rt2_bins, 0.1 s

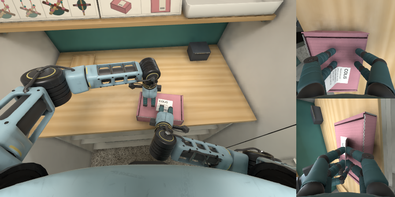R 362 -77 113, 76 -16 -63, -62 13 -78, 0, tips 19 -6 131, 19 5 131, -19 5 130, -19 -6 130. L 446 -11 80, 3 -3 -100, 99 -10 4, 45, tips 19 30 131, 19 -31 131, -19 -30 131, -19 30 131. Base. Head 0 60. Camera 118 -1 648, 51 0 -86, 0 -100 0

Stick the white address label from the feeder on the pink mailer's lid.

0 129 128 129 128 128 128 255 128 128 128 128 128 128 128 128 128 128 128 128 128 128 128 128 128 128 160 128 128 128 128 128 128 128 128 128 128 128 128 128 128 128 128 128
